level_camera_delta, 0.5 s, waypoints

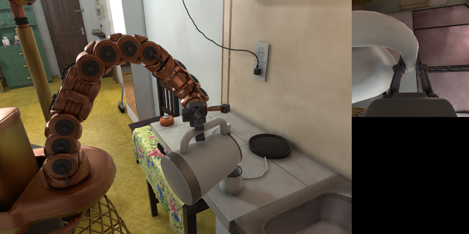R 46 327 583, -1 3 -100, -6 -100 -3, 21. Camera 1489, -3 43 90, 100 6 0

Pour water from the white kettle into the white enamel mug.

R490503494506500493479
